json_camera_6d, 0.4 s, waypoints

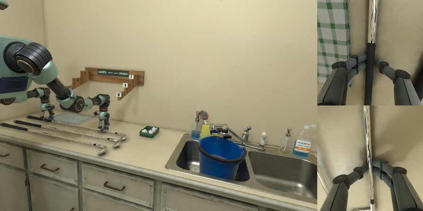R -401 182 1373, -5 98 21, 32 -18 93, 7, tips 0 -12 145, 12 13 147, -12 12 147. L -901 117 1531, -3 96 29, -32 27 -91, 16, tips 0 17 145, 12 -16 147, -12 -16 146. Base. Camera 510, 6 -98 -21
{"right": {"position": [-0.401, 0.182, 1.373], "rotation": [-0.945, -0.119, 0.306, 0.324, -0.184, 0.928], "gripper": 0.007, "thumb": [0.000, -0.012, 0.145], "index": [0.012, 0.013, 0.147], "middle": [-0.012, 0.012, 0.147]}, "left": {"position": [-0.901, 0.117, 1.531], "rotation": [0.946, 0.120, -0.301, -0.323, 0.268, -0.908], "gripper": 0.016, "thumb": [0.000, 0.017, 0.145], "index": [0.012, -0.016, 0.147], "middle": [-0.012, -0.016, 0.146]}, "base": [0.000, 0.000, 0.000]}

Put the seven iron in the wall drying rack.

{"right": {"position": [-0.401, 0.177, 1.373], "rotation": [-0.945, -0.122, 0.305, 0.324, -0.200, 0.925], "gripper": 0.000, "thumb": [0.000, 0.011, 0.132], "index": [0.012, -0.007, 0.138], "middle": [-0.012, -0.007, 0.138]}, "left": {"position": [-0.900, 0.112, 1.531], "rotation": [0.946, 0.120, -0.301, -0.323, 0.281, -0.904], "gripper": 0.000, "thumb": [0.000, -0.009, 0.132], "index": [0.012, 0.004, 0.138], "middle": [-0.012, 0.003, 0.138]}, "base": [0.000, 0.000, 0.000]}
